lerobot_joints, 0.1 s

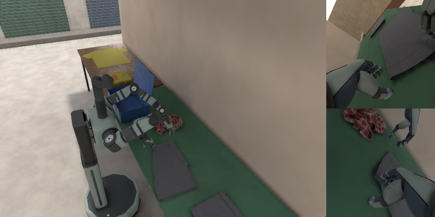R joints 117 8 58 140 71 24 42, 352 -88 50, -14 0 -99, 99 -8 -14, 46, tips 12 10 105, 18 69 105, 4 69 106, -10 69 102. L joints 118 2 30 80 -7 -22 -60, 554 -35 89, 0 -2 -100, -31 95 -2, 46, tips 13 -10 105, 18 -69 105, 3 -69 106, -10 -69 102. Torso joints 692. Base. Camera -33 -1233 1330, 33 73 -59, 92 -40 2
{"right_j1.pos": 117.1, "right_j2.pos": 8.1, "right_j3.pos": 57.7, "right_j4.pos": 139.8, "right_j5.pos": 71.5, "right_j6.pos": 23.9, "right_j7.pos": 42.0, "right_grip.pos": 58, "right_thumb_x.pos": 12.2, "right_thumb_y.pos": 9.6, "right_thumb_z.pos": 104.7, "right_index_x.pos": 17.8, "right_index_y.pos": 68.6, "right_index_z.pos": 105.2, "right_middle_x.pos": 3.9, "right_middle_y.pos": 68.7, "right_middle_z.pos": 105.5, "right_ring_x.pos": -10.3, "right_ring_y.pos": 69.0, "right_ring_z.pos": 102.3, "left_j1.pos": 117.8, "left_j2.pos": 2.5, "left_j3.pos": 29.7, "left_j4.pos": 80.2, "left_j5.pos": -7.3, "left_j6.pos": -22.4, "left_j7.pos": -59.9, "left_grip.pos": 58, "left_thumb_x.pos": 13.0, "left_thumb_y.pos": -9.8, "left_thumb_z.pos": 104.5, "left_index_x.pos": 17.8, "left_index_y.pos": -68.6, "left_index_z.pos": 105.4, "left_middle_x.pos": 3.1, "left_middle_y.pos": -68.8, "left_middle_z.pos": 105.6, "left_ring_x.pos": -10.5, "left_ring_y.pos": -69.1, "left_ring_z.pos": 101.8, "t1.pos": 692.0, "forward.pos": 0.0, "left.pos": 0.0, "turn_left.pos": 0.0}

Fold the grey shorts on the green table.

{"right_j1.pos": 123.7, "right_j2.pos": 0.4, "right_j3.pos": 56.1, "right_j4.pos": 141.0, "right_j5.pos": 70.7, "right_j6.pos": 19.8, "right_j7.pos": 56.0, "right_grip.pos": 57, "right_thumb_x.pos": 12.2, "right_thumb_y.pos": 9.8, "right_thumb_z.pos": 104.7, "right_index_x.pos": 17.8, "right_index_y.pos": 69.2, "right_index_z.pos": 105.2, "right_middle_x.pos": 3.9, "right_middle_y.pos": 68.5, "right_middle_z.pos": 105.5, "right_ring_x.pos": -10.4, "right_ring_y.pos": 68.8, "right_ring_z.pos": 102.3, "left_j1.pos": 114.6, "left_j2.pos": 1.6, "left_j3.pos": 30.0, "left_j4.pos": 74.6, "left_j5.pos": -10.4, "left_j6.pos": -27.3, "left_j7.pos": -63.3, "left_grip.pos": 57, "left_thumb_x.pos": 12.9, "left_thumb_y.pos": -9.9, "left_thumb_z.pos": 104.5, "left_index_x.pos": 17.8, "left_index_y.pos": -68.5, "left_index_z.pos": 105.4, "left_middle_x.pos": 3.0, "left_middle_y.pos": -68.7, "left_middle_z.pos": 105.6, "left_ring_x.pos": -10.5, "left_ring_y.pos": -68.9, "left_ring_z.pos": 101.8, "t1.pos": 692.1, "forward.pos": 0.0, "left.pos": -0.1, "turn_left.pos": 0.0}
